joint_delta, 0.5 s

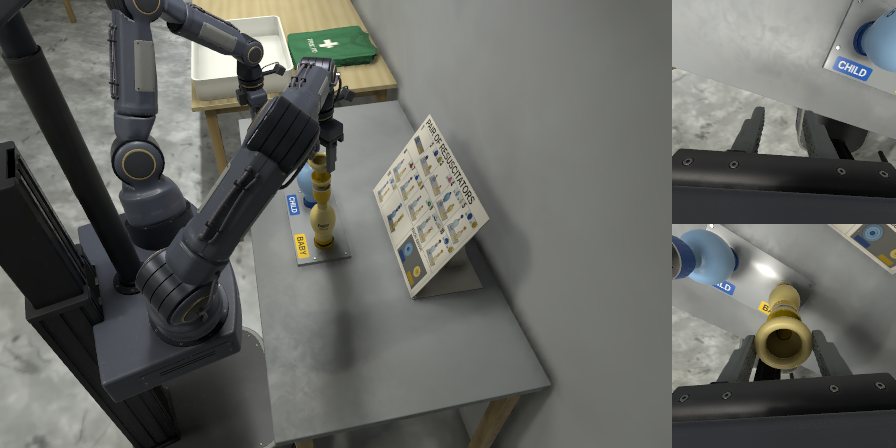R joints -20 44 29 80 -35 77 37, 451 44 1024, 0 0 -100, 34 -94 0, 60. L joints 0 18 -25 105 -14 51 -16, 402 379 942, 0 0 -100, 0 -100 0, 42. Torso joints 508. Base. Camera 94 -796 1749, 30 63 -72, 90 -44 -1

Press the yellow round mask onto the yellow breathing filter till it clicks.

R499506496504496495503513 L500500500500500499500500 B500500500
